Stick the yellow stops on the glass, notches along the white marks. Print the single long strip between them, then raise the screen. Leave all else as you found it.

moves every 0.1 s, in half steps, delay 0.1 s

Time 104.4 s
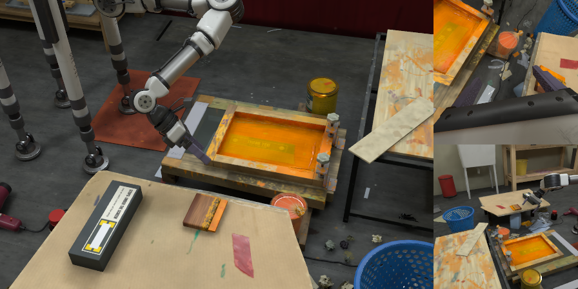C544 R479768519568571482518459411110e497691592

R507486398535532479500e452476410
R509494395537532479500
R509494393537532479500
R511496393536532477500
R512500398535530479500e439502427
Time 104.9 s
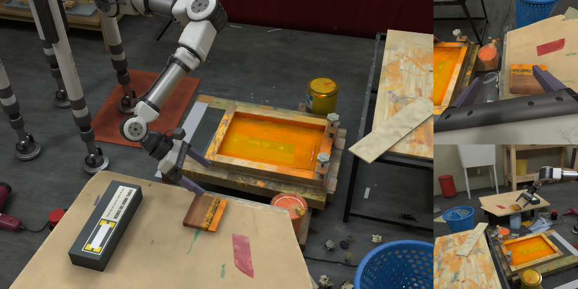C544 R481765490577562482483492402110e481685566

R510518414530524483500
R506532436522518487500
R503540467511512493500
R502534488
R503522499500500500500
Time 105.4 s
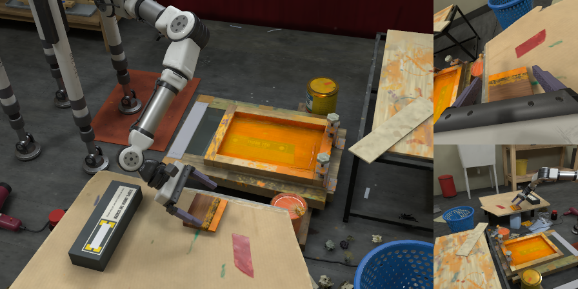C544 R482771476580557481470511405110e472690555

hold
R499502502500500500500
hold
hold
R503510499500502500500
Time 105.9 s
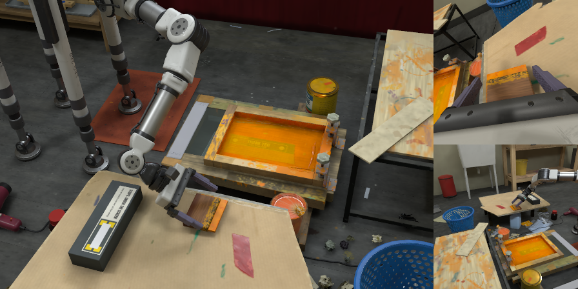C544 R482772476580557481470511405110e472692555

R503520499
R503522503503502499500
R502516507503502499500
R503510510
R503508510499500502500
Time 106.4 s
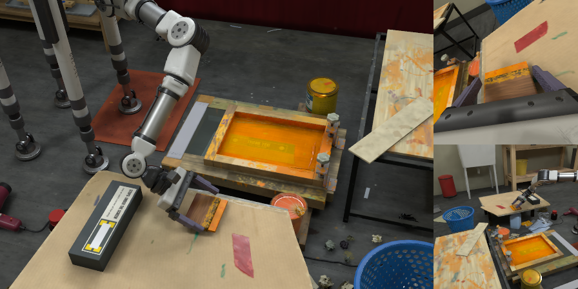C544 R483777477580557481469512406110e472694555

R504508508492500504500
R502512505488500504500e511502510
R501514503483500505500e511502510
R500514500485500505500
R502508501490500503500
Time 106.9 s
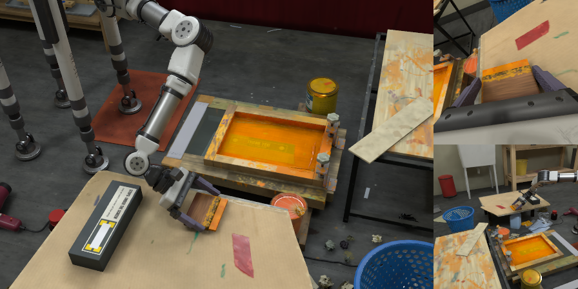C544 R484779478578557475468502405110e475695558

hold
hold
R500500500500500500485
hold
hold
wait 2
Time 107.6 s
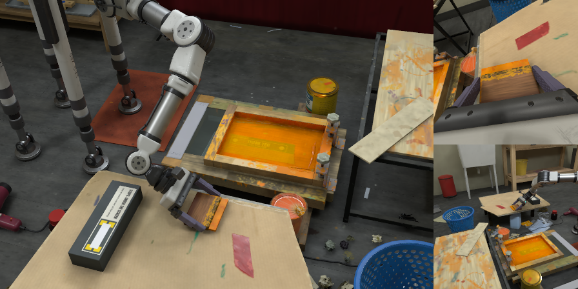C544 R484780478578557474468500405107e475695558

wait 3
R500492500
R500484500
R500470500
R500464500
R500464500
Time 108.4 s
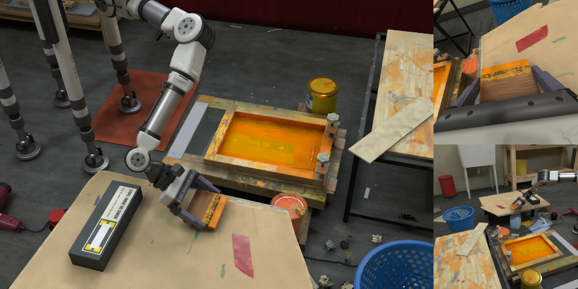C544 R484776478578557474468500405107e476693559

R500474500
hold
hold
R500500500
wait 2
R507500509501500504500
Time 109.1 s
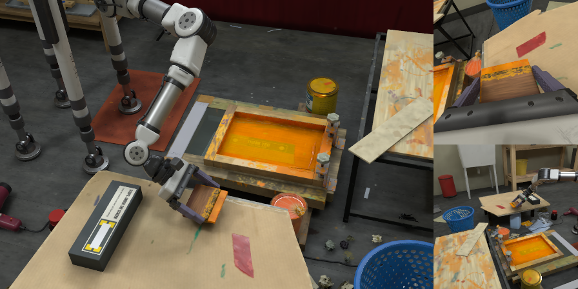C544 R484772478578557474468500405107e477690560

R517500523503500510500
R536498547506500519500e541472551
R548498566509498529500
R564498583510498536500
R567500590514498539500
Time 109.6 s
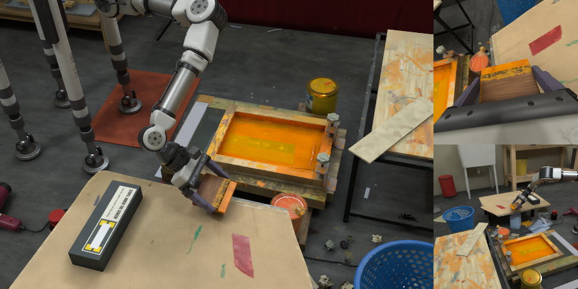C544 R491771488568569477469500405107e484685569

R570496594514500539500e555470618
R568496593513500541500e543470616
R570500594513500541500
R570504594512498538500
R570510594511498534500
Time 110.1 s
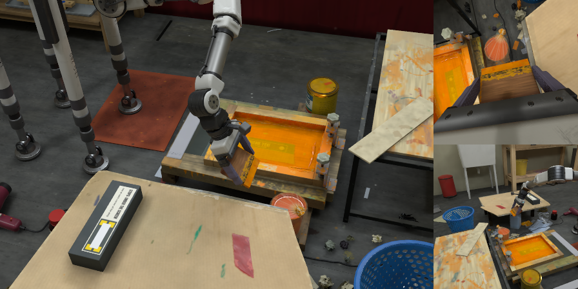C544 R511771514538592488470500405107e499680603

R573518592510500531500e516514580
R574528589509500527500
R574534584508500524500
R572544582508500520500
R573548580506500517500e504538542
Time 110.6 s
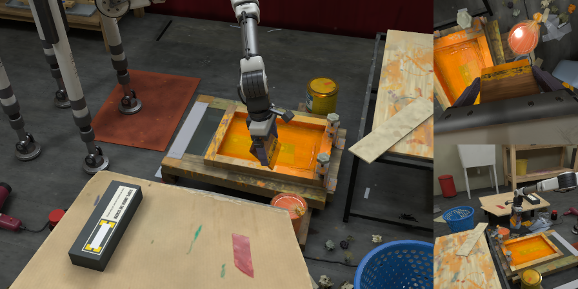C544 R527777534517598494470500405107e502684618

R573552580505500515500e502538537
R573550580505500517500e502546529
R573552580505500517500e501550520
R573550580505500515500e498548510
R572552577505500515500e499556497
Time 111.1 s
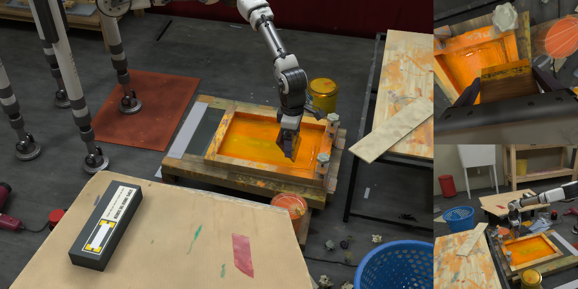C544 R546790554502600499470499405107e502696627

R569546574505500515500e497554486
R555560560504500512500e497558473
R542556543504500508500
R525556524
R514554514
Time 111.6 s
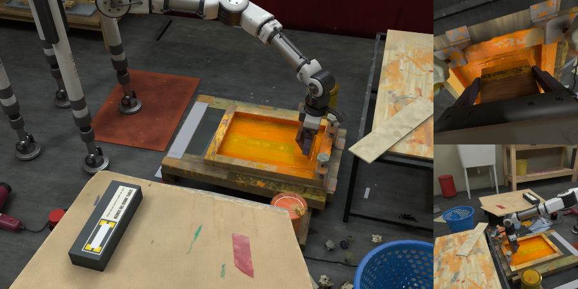C544 R560806569491600502470500405107e501712621

R509544505
R507534505
R504516501
R502506501
hold
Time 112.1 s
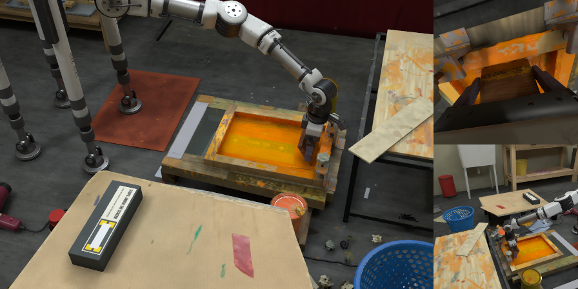C544 R562812570492600503470500405107e500717618

hold
hold
R488506504501500503500
R474506508502500505500
R457506514503500510500e506490525
R445506516503500514500
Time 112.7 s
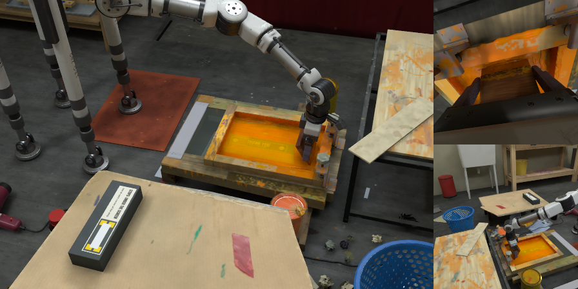C544 R559812571491600503470500404107e500717620

R438506518505500515500
R438506518505500515500
R437506520505500515500
R437506520505500515500e497494533
R437506520503500514500e497492533
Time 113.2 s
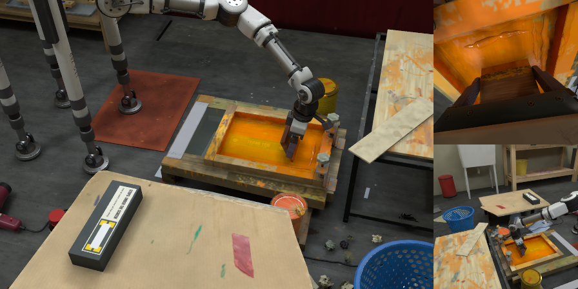C544 R544812576480598506470500404107e500713631

R439506521504500512500e497492531
R439506521504500512500e498496529
R438506518502500511500e497496531
R437506520503500510500
R438506518503500510500
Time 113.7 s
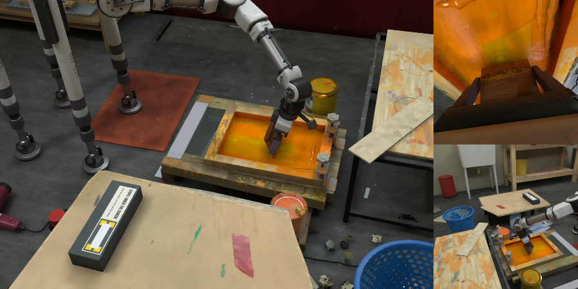C544 R530811580472596509470500404107e500711639

R440506519504500512500
R440506519504500512500
R439506521503500510500e496496524
R437506520503500510500
R437508520504500512500
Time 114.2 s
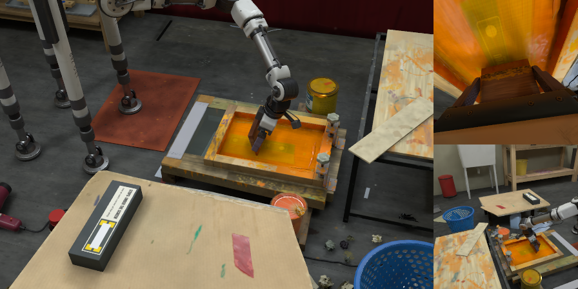C544 R518811584466593510470500404107e499710644

R437508520503500514500
R437508520505500515500
R437508520505500515500e495504515
R437508520505500515500e495504513
R439508521505500515500e495504513
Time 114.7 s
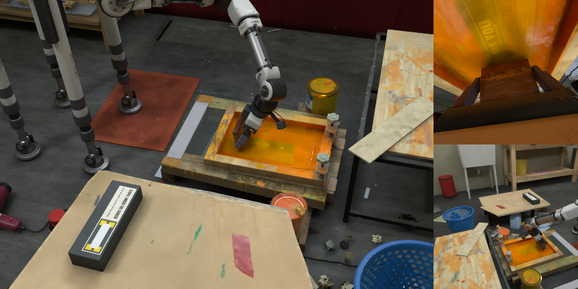C544 R503811589455588514471500404107e497710650

R447508517504500512500
R457508514503502510500
R473508509
R485508505501500503500
hold
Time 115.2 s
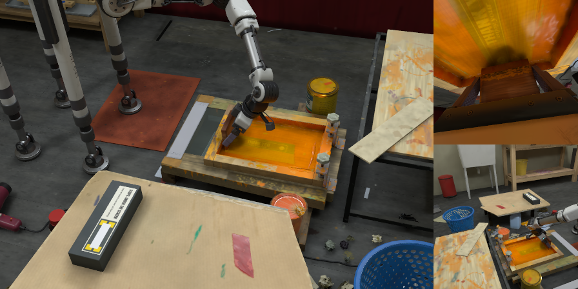C544 R495811591450585516470500405107e496711652

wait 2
R497496503499500497500
R497480501498500493500
R503452497495500483500e497452525
R507432488493500478500e496436528
R505424463491500471500e500430517
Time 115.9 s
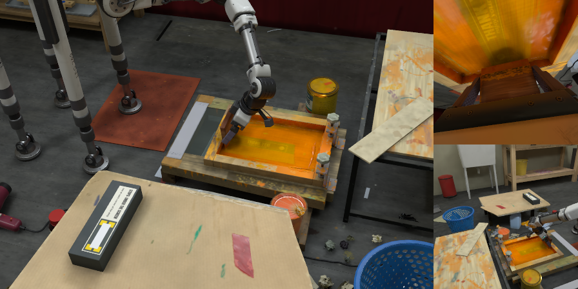C544 R495805591457589514470500405107e496703656

R499428438489500466500e505436498
R493434413488500462500e512440468
R493436397488500462500e517442453
R488448391488500462500e519456435
R491440390486500461500e517454430
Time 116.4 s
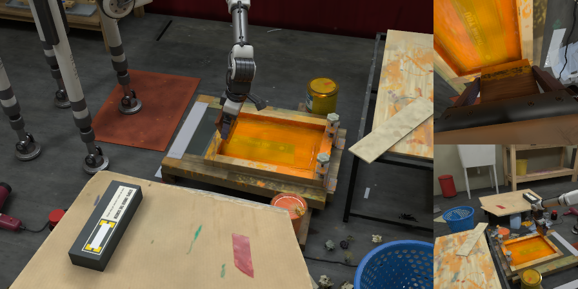C544 R495788572485599505470500405107e499689648

R489446390486500461500
R489442390486500461500
R490444388487500459500
R490452386489500460500e505470391
R488462381489500460500e499480374
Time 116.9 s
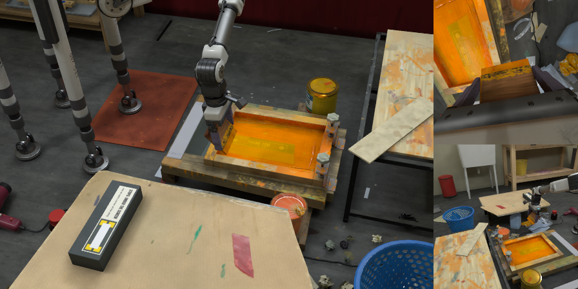C544 R492776547517598495470500405107e501682631

R488472381486500461500e491488373
R484484379486500461500
R485492377488500462500
R483500377488500462500
R485504377488502464500e454526368
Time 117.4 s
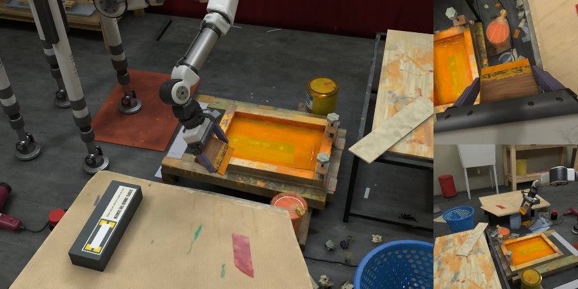C544 R488769513551585484470500405107e496682592

R484506379488502464500e444528373
R484506379488500464500e436534379
R483510388489500466500e431544390
R485514401492500469500e432540407
R492530435495500479500
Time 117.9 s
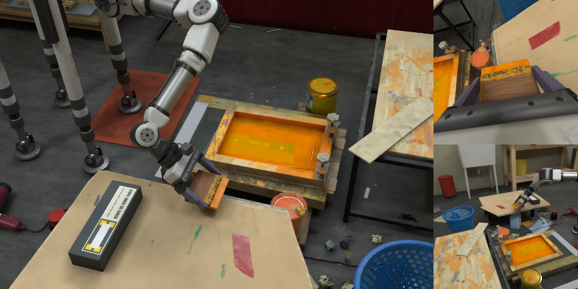C544 R484771486572565477470499405107e483689568

R498542470498500489500
R503542492
R502534501500500500510
R502518501
R501508503
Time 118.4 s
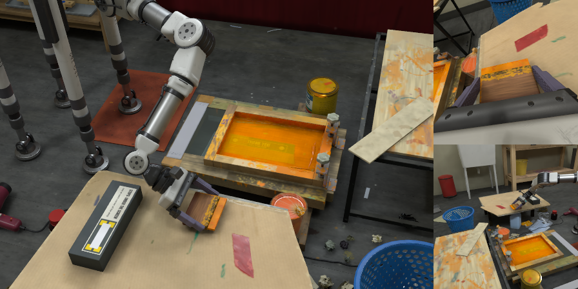C544 R483779477578557475470500405107e476697558

hold
hold
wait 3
R500488500
R500472500
R503448503
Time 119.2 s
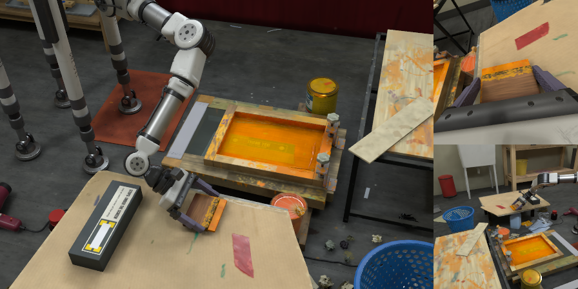C544 R483779478578557475470500405110e476697559

R503436516e517454519
R510440548495498502500e532446539
R510460583492492505491e545452559
R503484603481480512500
R484502603470470517486
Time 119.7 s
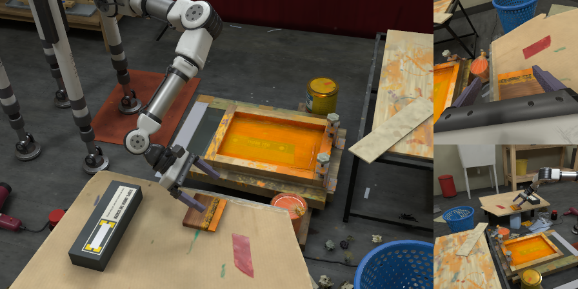C544 R485766489577558475473495404107e485686570

R474514601465464521500
R471516598464464523491
R471516598464464523500e537530567
R473518597462464522496
R475524597463462521500
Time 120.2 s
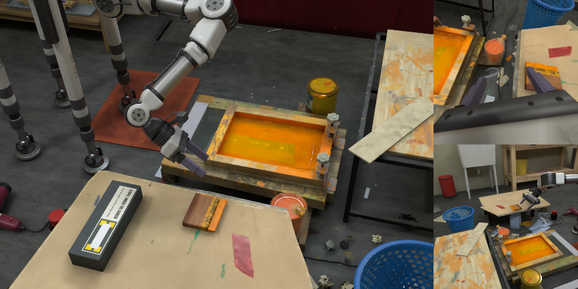C544 R479768511573565478502467406087e493691583

R478530596465462521490
R482540596465462521500
R490548597465462519496e517558587
R495560596466462517500e511560591
R500568594466462517495e505558598
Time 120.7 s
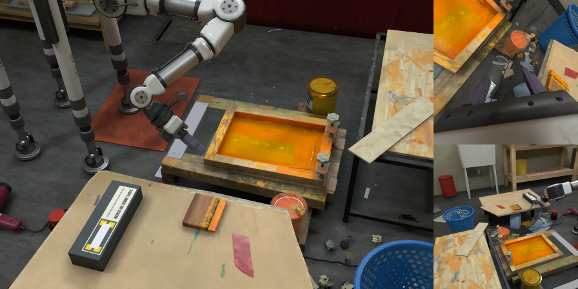C544 R474777538567571480541441430069e500708608

R503576592468460518500
R507576592469460516491
R507580587470462517500
R509578580471466515500
R510576555481476510500
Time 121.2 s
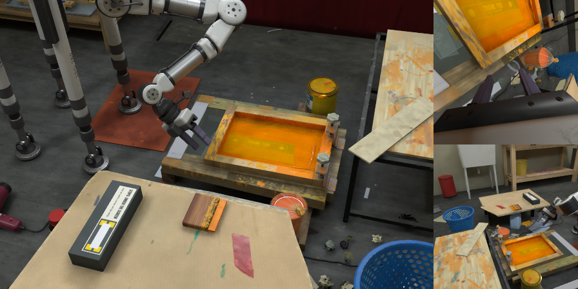C544 R475797561563576481568435467055e498722635

R513570528490488505500e487524531
R512556507
R511540500
R505520498
hold
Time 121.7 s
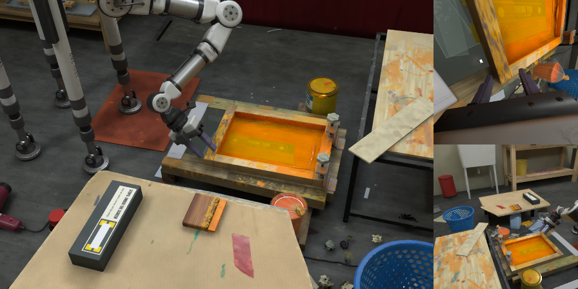C544 R478811566562576480573435477055e495726639

R500500500
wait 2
R505500498
R512500496
R521500495
R524500494
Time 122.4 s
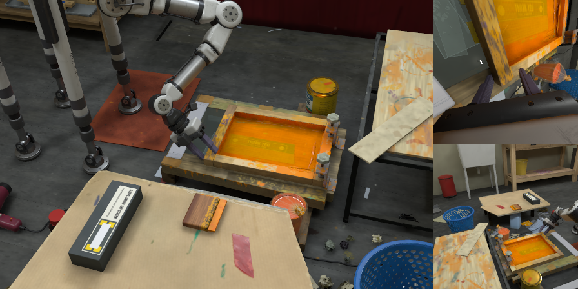C544 R479811565562576480573435477055e495726639

R524500492
R529496491
R529486491
R529470491498500493507
R531442490
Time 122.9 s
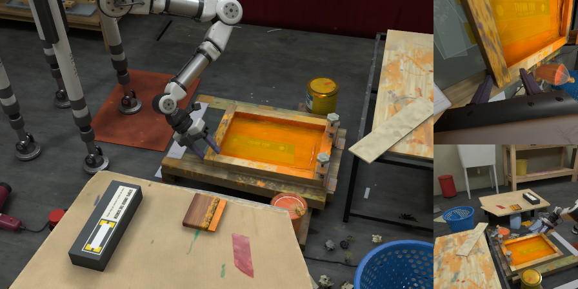C544 R480811565558579482576439476058e496724640

R536420490497500490500e514448509
R541402487495500490500e516432514
R548392485495500490500
R556388482
R563388480495500490500
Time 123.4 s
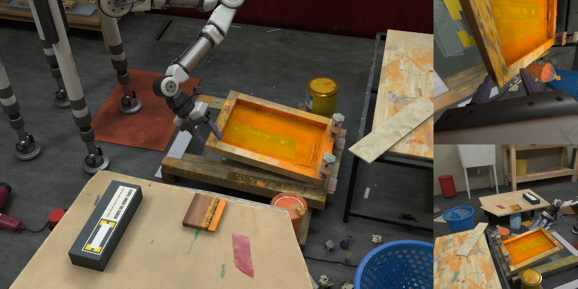C544 R483789564556581483577442475058e499708645

R570392478e500424523
R575396476
R582400474496500488500
R587404472495500490500e492430523
R593410472
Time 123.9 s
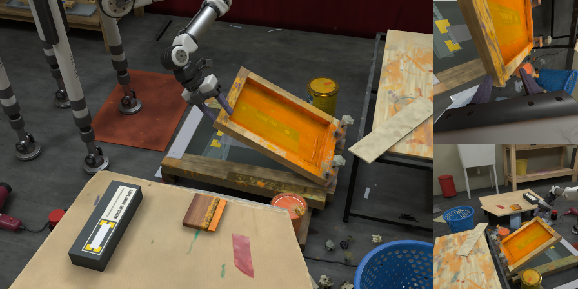C544 R494762561554583484578444474058e498689651

R596416471495500492500
R601424469
R603428467495498492500
R608436467495498492500e496472494
R610442466496498494500
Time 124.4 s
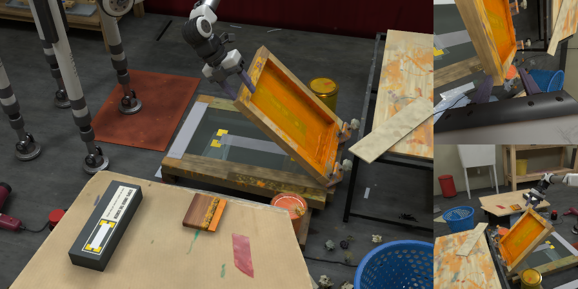C544 R512739555553583484579445474056e495676653

R613450464
R610456466497500497500
R610464466497500497510e510496467
R613468464497498497500e511494459
R613474464498498499500
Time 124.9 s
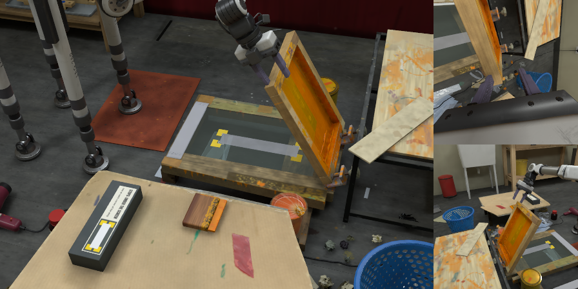C544 R537723548552584484580446474055e496672646

R613480464
R613488464498500499491
R613492464e516516433
R608498465498500499500e513516428
R604504465e511516423
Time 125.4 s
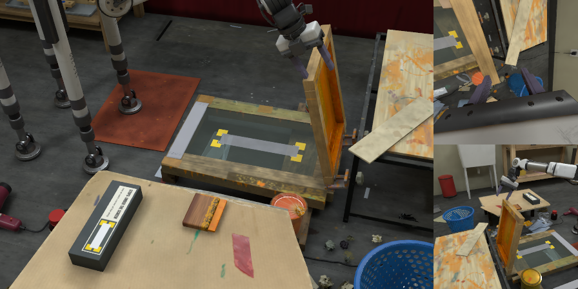C544 R560715540549586484581448474064e499673634

R594506468500498500500e506516419
R587510470500498500500
R579512471
R569514474499500502500
R552516479
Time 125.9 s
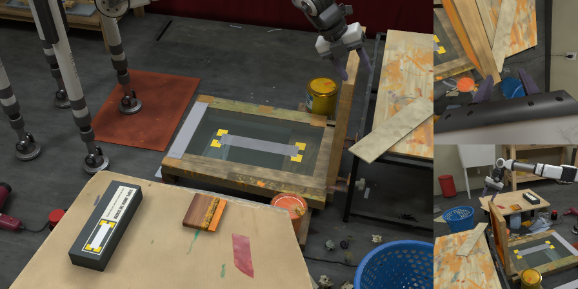C544 R585713533549586485582449474054e499677608

R538514484
R519512488
R507512492
hold
hold
